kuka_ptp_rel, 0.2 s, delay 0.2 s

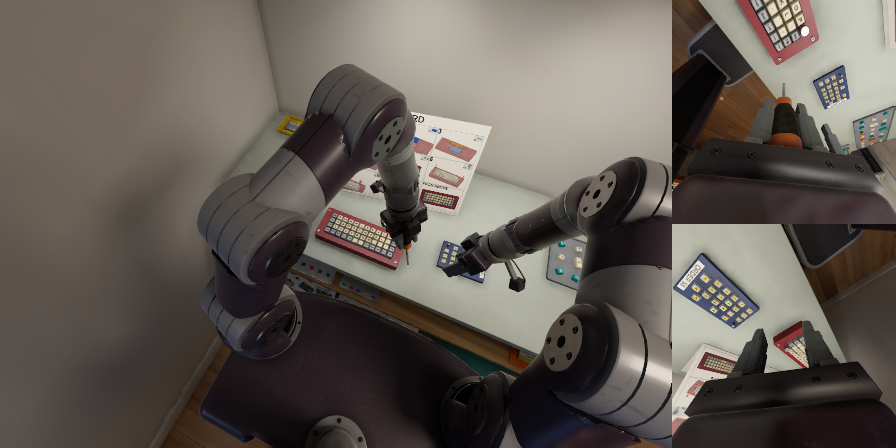R joints 1 23 45 95 44 24 -108, 399 -132 1025, 0 28 -96, -91 40 12, 50. L joints -21 20 39 97 36 24 -143, 390 8 1069, -1 -25 -97, 76 -63 16, 30. Torso joints 892. Base. Head 24 60. Camera 4 27 1751, 45 20 -87, 41 -91 0

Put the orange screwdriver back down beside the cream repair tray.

R: PTP_REL {A1 0.51, A2 -4.00, A3 3.14, A4 0.09, A5 4.84, A6 3.80, A7 -8.13}
L: PTP_REL {A1 2.17, A2 -0.97, A3 1.12, A4 1.36, A5 9.14, A6 1.95, A7 8.04}
L: GRIP(0.0)
